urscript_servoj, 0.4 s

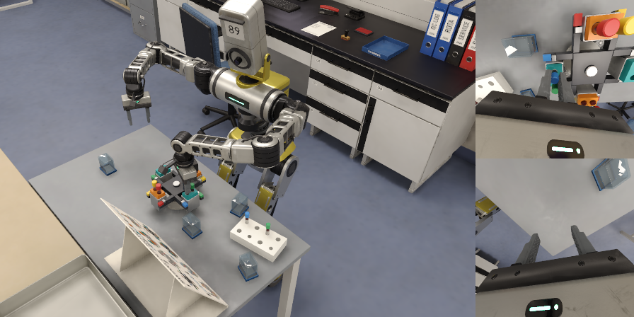R joints 89 93 -79 128 -84 98 -22, 300 -370 173, 0 0 -100, 85 -53 0, 62. L joints 100 19 -103 96 -81 80 51, 427 33 129, 0 0 -100, -41 -91 0, 15. Torso joints 384. Base. Camera 1168 877 1202, -59 -49 -64, -65 76 2
servoj([1.5559, 1.6145, -1.3859, 2.2316, -1.4657, 1.7023, -0.3862]) # right
rq_move(111) # right
servoj([1.7538, 0.3335, -1.7948, 1.6746, -1.4151, 1.3962, 0.8849]) # left
rq_move(221) # left
set_torso([0.384])
set_base([0.000, 0.000, 0.0000])

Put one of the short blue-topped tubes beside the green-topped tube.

servoj([1.7529, 0.3329, -1.7964, 1.6748, -1.4166, 1.3947, 0.8855]) # left
rq_move(193) # left
set_base([0.000, 0.000, -0.0002])
